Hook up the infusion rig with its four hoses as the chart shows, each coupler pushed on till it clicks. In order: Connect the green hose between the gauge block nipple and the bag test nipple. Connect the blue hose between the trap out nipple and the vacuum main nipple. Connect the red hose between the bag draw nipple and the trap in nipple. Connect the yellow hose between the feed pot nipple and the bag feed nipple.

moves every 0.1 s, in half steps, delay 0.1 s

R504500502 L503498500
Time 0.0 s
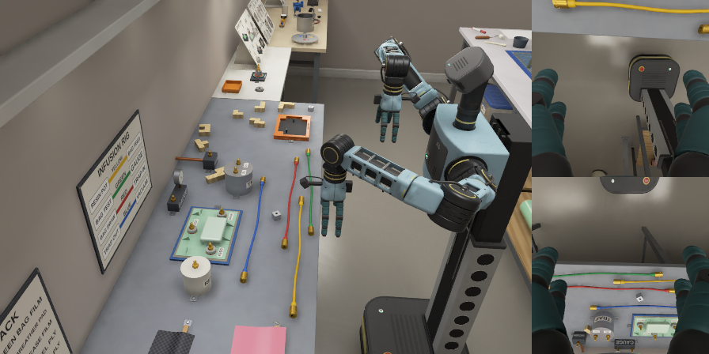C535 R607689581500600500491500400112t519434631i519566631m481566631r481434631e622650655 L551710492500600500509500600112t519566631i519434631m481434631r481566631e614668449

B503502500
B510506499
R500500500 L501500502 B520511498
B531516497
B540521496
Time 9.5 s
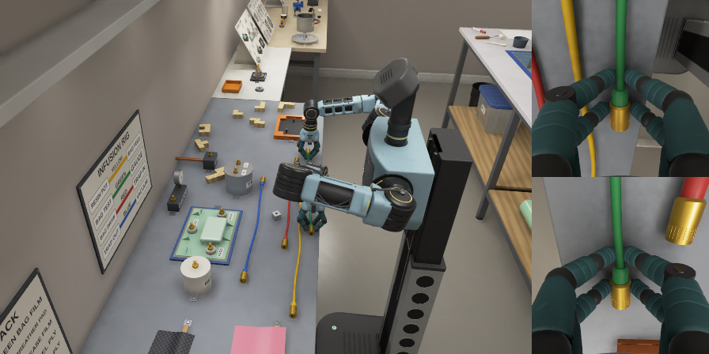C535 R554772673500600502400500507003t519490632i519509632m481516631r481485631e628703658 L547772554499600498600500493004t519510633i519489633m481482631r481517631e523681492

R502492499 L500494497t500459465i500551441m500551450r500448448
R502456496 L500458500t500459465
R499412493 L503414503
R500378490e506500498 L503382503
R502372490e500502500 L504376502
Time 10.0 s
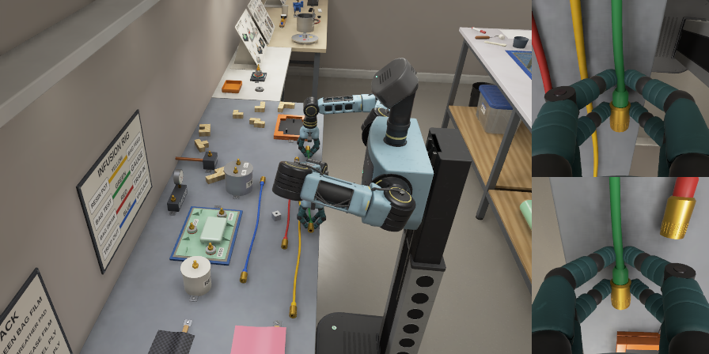C535 R554767673500600502400500506002t519490631i519508632m481515630r481485631e629703658 L546767555499600498600500494002t518510632i519491632m481485630r481515631e524678491

R504408492 L504410502
R502450496 L503450500
hold
hold
hold
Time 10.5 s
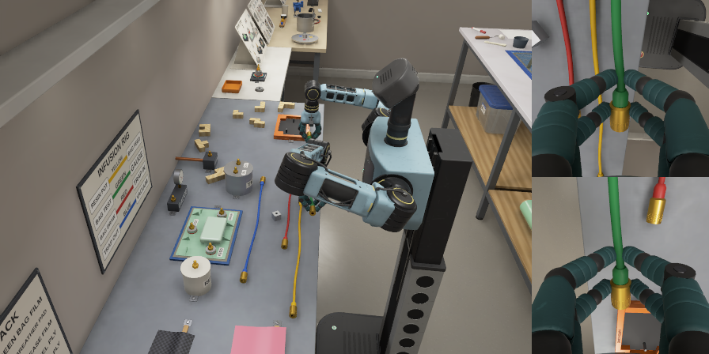C535 R554750672500600502400500507002t519490631i519508632m481515630r481485631e629703658 L547750555499600498600501494002t518510632i519491632m481485630r481515631e525671487

hold
hold
hold
hold
R488490489494506502500 L491496495510500500500
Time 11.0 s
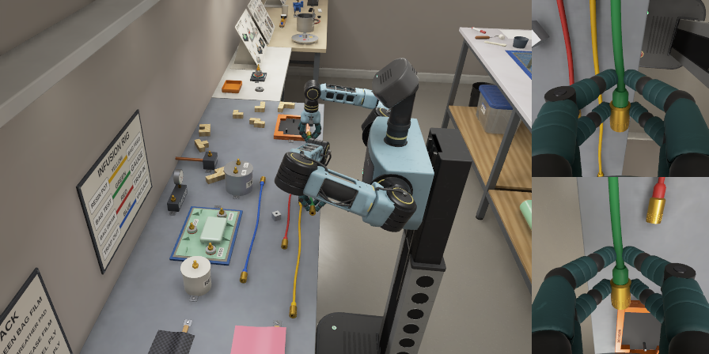C535 R554750672500600502400500506002t519490631i519508632m481515630r481485631e629703658 L547750555499600498600501494002t518510632i519491632m481485630r481515631e525671487

R474480478488512505500 L478490489520500499500
R453470458478520508500 L459484482533500499500
R437464445472524510500 L446480475540498498500
R424462436466526512500 L436480472546498499500
R417462433465528514500 L430480472547498498500
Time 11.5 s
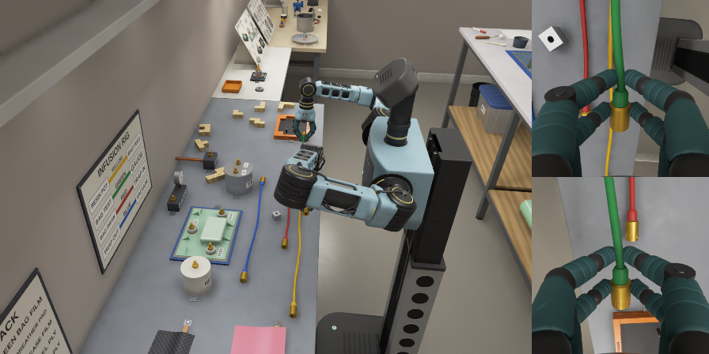C535 R545745665495599489402497518002t519490631i519508632m481515630r481485631e624701660 L539747553500599516600501494002t518510632i519491632m481485630r481515631e524672474

R410464429463528515500 L428480471547496498500e522534379
R406466427463528518500 L424482474546494496500
R403470422462526520500 L422482474544494497500
R400474419462526520500 L419486473543492496500
R397476416464526522500 L416486473542490497500
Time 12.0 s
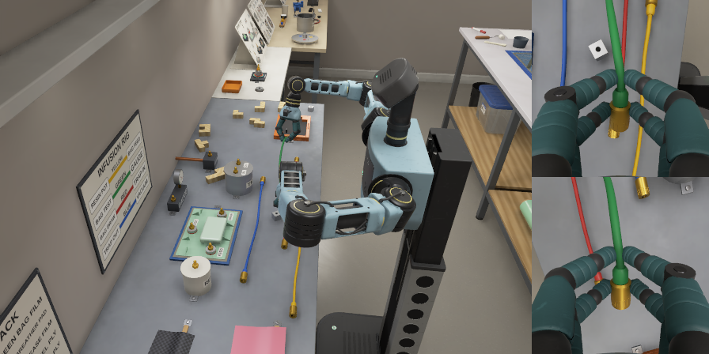C535 R525738649480592466408494538002t519490631i519508632m481515630r481485631e613695663 L523743549502588548600500497002t518510632i519491632m481485630r481515631e528680449

R395480416464526522500 L416490473542488497500
R395482416465526524500 L416492476539486497500
R395486416465526524500 L416492476537484498500
R395488416466526525500e442476493 L415494479536484499500
R393492417468526527500 L415496479537482501500
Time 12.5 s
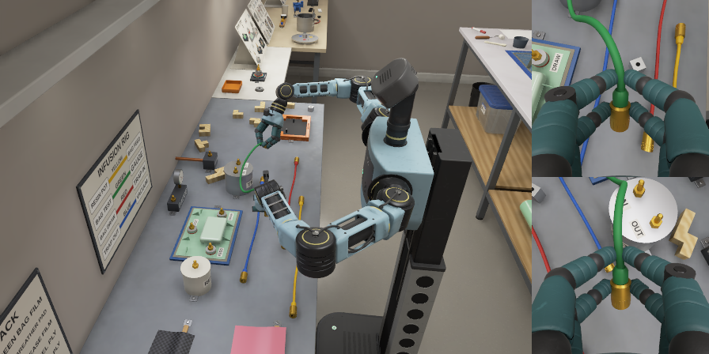C535 R504735633462579451416493554002t519490631i519508632m481515630r481485631e602691663 L507741545499572569600496505002t518510632i519491632m481485630r481515631e535690436

R393494417470528527500 L415498482537480501500
R394498418470528527500 L416498483535476502500
R393500417472528528500 L416500483533474502500
R393502420474530529500 L416502486532472505500
R390504419476530530500 L416504489531470506500
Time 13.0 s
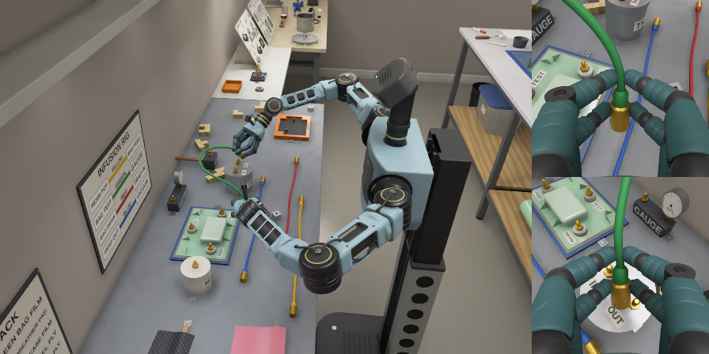C535 R481733616440558445429493571002t519490631i519508632m481515630r481485631e588687661 L488740542487552584598494518002t518510632i519491632m481485630r481515631e538700433

R391508421476532530500 L417506493530468509500
R393512423476534530500 L418508495530466509500
R395514423478536531500 L421510498529464510500
R399518427481536531500 L424512502526460513500
R402520431484538528500 L429512504524458514500
